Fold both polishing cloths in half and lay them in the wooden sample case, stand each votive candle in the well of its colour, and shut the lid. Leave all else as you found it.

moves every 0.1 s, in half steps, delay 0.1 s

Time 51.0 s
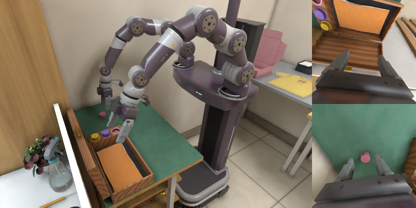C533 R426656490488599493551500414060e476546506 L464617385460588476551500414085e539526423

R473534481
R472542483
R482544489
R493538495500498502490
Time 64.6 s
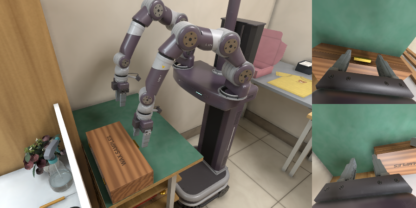C533 R454636466488599493551500414048e498526496 L485653416485598491552500414075e530538431

L553426533
L544442526
L533458518
L519478509
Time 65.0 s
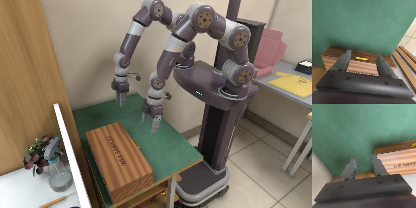C533 R454636466488599493551500414048e498526496 L495639422484598491552500414075e541524436

hold
hold
hold
hold
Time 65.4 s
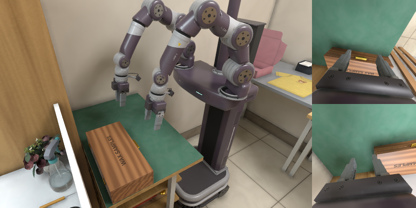C533 R454636466488599493551500414048e498526496 L497637423485598491551500414075e544522436

hold
hold
hold
hold
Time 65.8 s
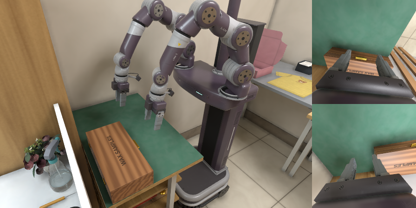C533 R454636466488599493551500414048e498526496 L498637423485598491552500414075e544522436

hold
hold
hold
hold
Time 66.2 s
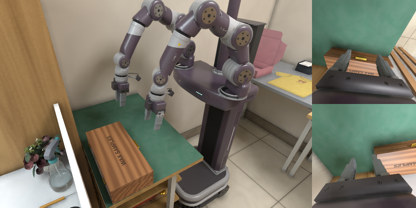C533 R454636466488599493551500414048e498526496 L497637423485598491552500414075e544522436

done
